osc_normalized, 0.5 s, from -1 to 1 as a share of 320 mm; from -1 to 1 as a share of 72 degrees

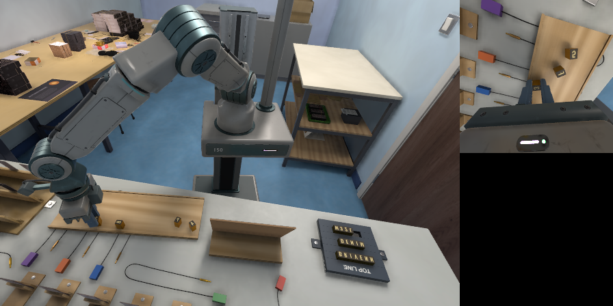R 455 -407 835, 0 -1 -100, -98 -22 0, 16. Base. Camera 793 -91 1381, -74 8 -66, 6 100 6

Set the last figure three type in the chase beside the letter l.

[0.000, 0.002, 0.079, 0.000, 0.000, 0.000, 1.00, 0.000, 0.000, 0.000]
